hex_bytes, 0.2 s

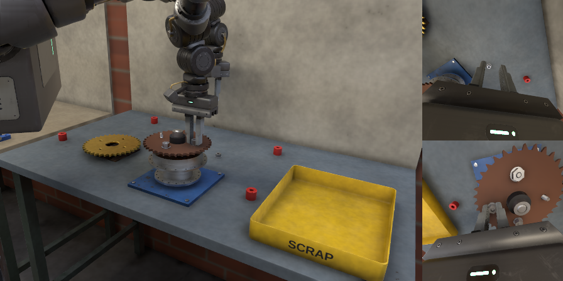R -34 328 850, 0 100 0, -89 0 46, 16. L 8 288 1143, 0 100 0, 95 0 31, 30. Base. Camera 471, 1 36 93, 100 -3 0

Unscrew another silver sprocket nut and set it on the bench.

7FB8047FE8027FF27AFFE800800800800800800BA1800800800
